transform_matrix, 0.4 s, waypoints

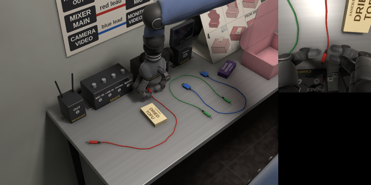R 782 -72 10, 0 0 -100, -7 100 0, 24, tips 0 -24 159, 15 23 160, -15 23 160. Base. Camera -38 434 903, 64 -35 -68, -48 -88 0
matrix: -0.998 -0.066 -0.001 0.782 -0.066 0.998 0.003 -0.072 0.001 0.003 -1.000 0.010; gripper: 0.024; thumb: 0.000 -0.024 0.159; index: 0.015 0.023 0.160; middle: -0.015 0.023 0.160
base: 0.000 0.000 0.000

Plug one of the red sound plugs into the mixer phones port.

matrix: -0.990 0.143 0.000 0.783 0.143 0.990 0.006 -0.067 0.001 0.006 -1.000 0.014; gripper: 0.025
